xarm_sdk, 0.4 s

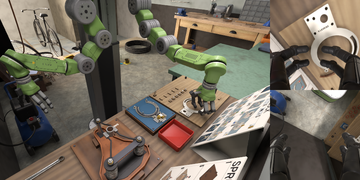R 69 -525 845, 0 0 -100, 87 50 0, 126, tips 18 -74 147, 18 74 147, -18 74 147, -18 -74 147. L 659 85 829, 0 0 -100, -86 52 0, 25, tips 19 20 131, 18 -21 130, -18 -20 130, -18 20 130. Base. Camera 838 -564 1365, -59 57 -58, 69 72 1
right.set_servo_cartesian([69.2, -524.8, 844.7, -179.9, -0.2, 120.0])
right.set_gripper_position(850)
right.move_thumb(18.4, -73.8, 146.7)
right.move_index(18.4, 73.7, 146.7)
right.move_middle(-18.4, 73.7, 146.7)
right.move_ring(-18.4, -73.7, 146.7)
left.set_servo_cartesian([658.9, 84.7, 829.2, -180.0, 0.3, -121.1])
left.set_gripper_position(170)
left.move_thumb(18.5, 20.4, 130.5)
left.move_index(18.4, -20.8, 130.4)
left.move_middle(-18.4, -20.5, 130.1)
left.move_ring(-18.4, 20.3, 130.4)
base.move(0.0, 0.0, 0.0)

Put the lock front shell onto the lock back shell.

right.set_servo_cartesian([69.3, -524.8, 844.7, -179.9, -0.2, 120.0])
left.set_servo_cartesian([658.4, 84.3, 818.5, -180.0, 0.3, -121.2])
left.set_gripper_position(162)
left.move_thumb(18.5, 20.2, 130.5)
left.move_index(18.4, -19.5, 130.4)
left.move_middle(-18.4, -19.7, 130.1)
left.move_ring(-18.4, 19.6, 130.4)
base.move(0.0, 0.1, 0.0)
